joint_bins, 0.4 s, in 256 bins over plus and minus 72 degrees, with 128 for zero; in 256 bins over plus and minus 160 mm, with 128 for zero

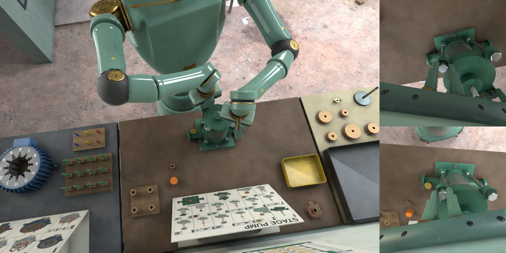R joints 109 14 -113 114 117 -79 117, 357 -25 214, 1 0 -100, -3 100 -1, 16. L joints 74 14 -70 88 116 -131 -106, 475 42 215, -1 1 -100, -66 -75 0, 16. Torso joints 388. Base. Camera 727 -230 1078, -34 13 -93, 40 92 -2

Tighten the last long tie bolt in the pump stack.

138 124 119 128 131 141 187 0 119 124 141 129 129 109 53 0 129 128 128 128
